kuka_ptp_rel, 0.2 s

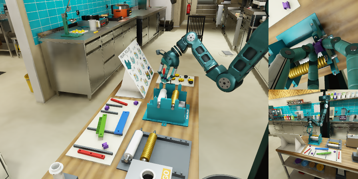R joints 43 16 115 42 -94 132, 455 -223 164, 24 -4 -97, -91 -35 -22, 10, tips 0 -6 153, 24 14 151, -6 4 153. Torso joints 752. Base. Camera 498 731 603, 11 -88 -47, -99 -11 -3

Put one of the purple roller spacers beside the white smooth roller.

PTP_REL {A1 -0.16, A2 0.27, A3 -0.22, A4 -0.28, A5 -0.33, A6 0.33}
GRIP(7.7)
